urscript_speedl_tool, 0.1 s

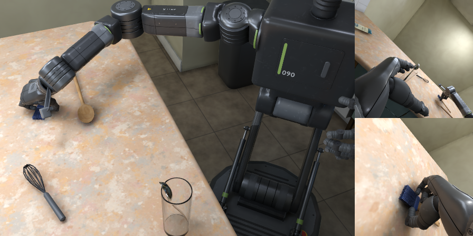R -407 775 804, 2 94 35, -100 0 7, 18, tips 17 23 106, 17 70 107, 6 43 70, -10 40 62, -21 40 55. L 316 499 496, -87 14 47, 48 2 88, 96, tips 15 12 123, 21 -106 124, 4 -106 125, -13 -107 122, -28 -104 102. Camera 773, 0 71 70, 100 -1 0

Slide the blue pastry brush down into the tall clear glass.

speedl(in_tool([-0.012, 0.002, -0.026, 0.00, 0.00, 0.00]), a=5) # right
rq_move(245) # right
set_thumb([0.000, 0.000, 0.000]) # right
set_index([0.000, 0.000, 0.000]) # right
set_middle([0.000, 0.000, -0.010]) # right
set_ring([0.001, 0.005, -0.012]) # right
set_little([-0.006, -0.001, -0.016]) # right
speedl(in_tool([0.000, 0.000, 0.000, 0.00, 0.00, 0.00]), a=5) # left
rq_move(0) # left
set_thumb([0.000, 0.000, 0.000]) # left
set_index([0.000, 0.000, 0.000]) # left
set_middle([0.000, 0.000, 0.000]) # left
set_ring([0.000, 0.000, 0.000]) # left
set_little([0.000, 0.000, 0.000]) # left
